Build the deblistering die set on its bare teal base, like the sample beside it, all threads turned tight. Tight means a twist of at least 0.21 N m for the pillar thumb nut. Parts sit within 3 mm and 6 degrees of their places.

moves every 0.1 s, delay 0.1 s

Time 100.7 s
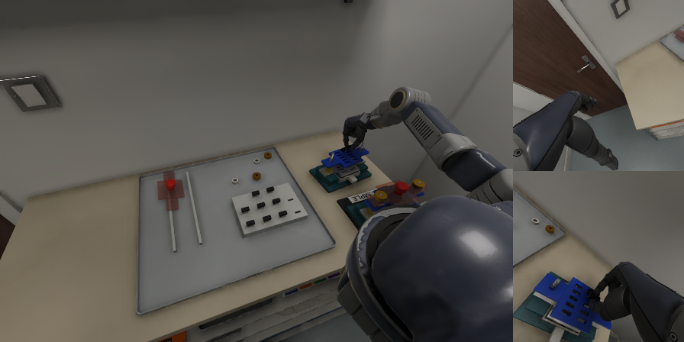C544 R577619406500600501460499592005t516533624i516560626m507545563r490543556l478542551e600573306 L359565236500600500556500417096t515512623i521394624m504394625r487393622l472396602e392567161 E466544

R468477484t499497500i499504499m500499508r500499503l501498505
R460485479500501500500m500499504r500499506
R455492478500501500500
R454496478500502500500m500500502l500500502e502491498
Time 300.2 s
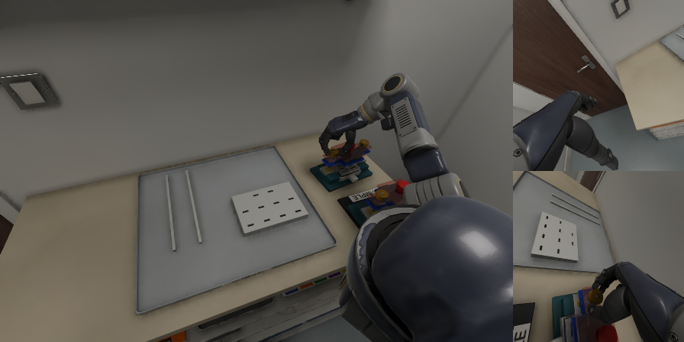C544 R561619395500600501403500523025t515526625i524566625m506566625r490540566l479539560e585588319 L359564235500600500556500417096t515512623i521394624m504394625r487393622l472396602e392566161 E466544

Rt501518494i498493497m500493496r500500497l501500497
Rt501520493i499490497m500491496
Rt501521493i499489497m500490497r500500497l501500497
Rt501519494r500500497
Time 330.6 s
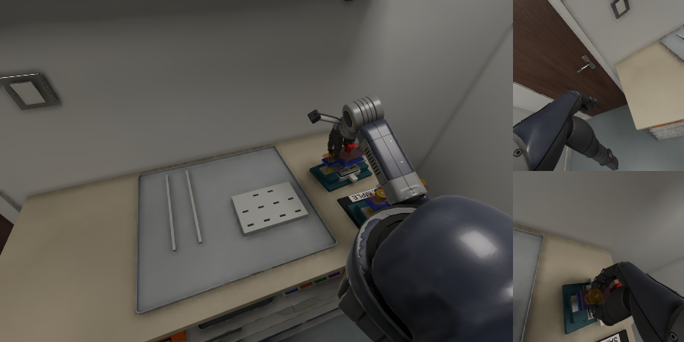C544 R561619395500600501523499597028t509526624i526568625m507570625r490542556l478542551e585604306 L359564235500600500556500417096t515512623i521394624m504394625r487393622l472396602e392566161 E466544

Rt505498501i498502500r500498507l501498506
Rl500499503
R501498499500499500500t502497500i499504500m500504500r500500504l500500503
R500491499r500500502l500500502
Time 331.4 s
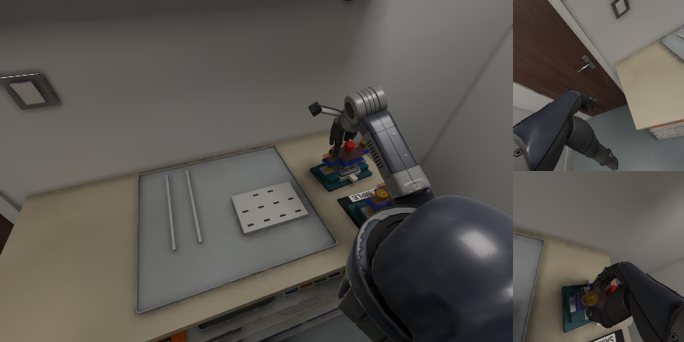C544 R559610393500600500522499598040t515519625i523574625m507575625r490540565l478540558e587598310 L359564235500600500556500417096t515512623i521394624m504394625r487393622l472396602e392566161 E466544

R477455483l501499501
R476459483
R478466484499500500500
R483477487e497482513
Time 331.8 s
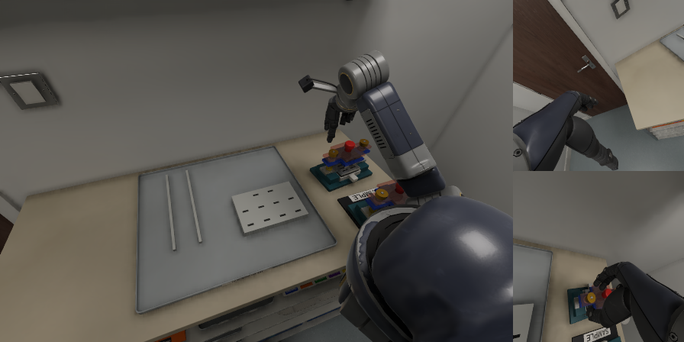C544 R549592387500600501522499598040t515519625i523574625m507575625r490540566l479539559e585589319 L359564236500600500556500417096t515512623i521394624m504394625r487393622l472396602e392565161 E466544

R489488491e501485506
R495496495e503492501
hold
hold
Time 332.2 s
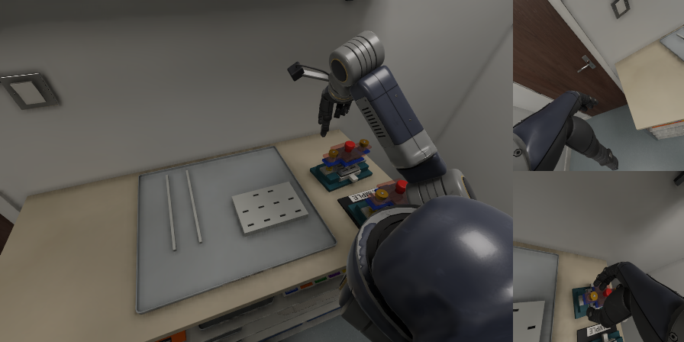C544 R545587384501600500522500598040t515519625i523574625m507575625r490540566l479539559e586585320 L359564235500600500556500417096t515512623i521394624m504394625r487393622l472396602e392566161 E466544

hold
hold
hold
hold
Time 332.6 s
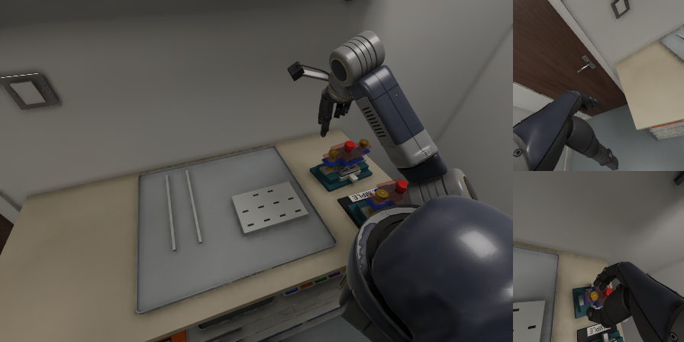C544 R545587384501600500522500598040t515519625i523574625m507575625r490540566l479539559e586585320 L359564236500600500556500417096t515512623i521394624m504394625r487393622l472396602e392566161 E466544

hold
hold
hold
hold
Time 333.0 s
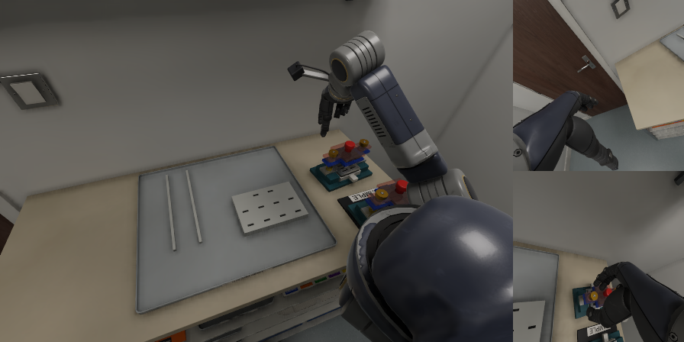C544 R545587384500600500522500598040t515519625i523574625m507575625r490540566l479539559e586585320 L359564235500600500556500417096t515512623i521394624m504394625r487393622l472396602e392566161 E466544

done
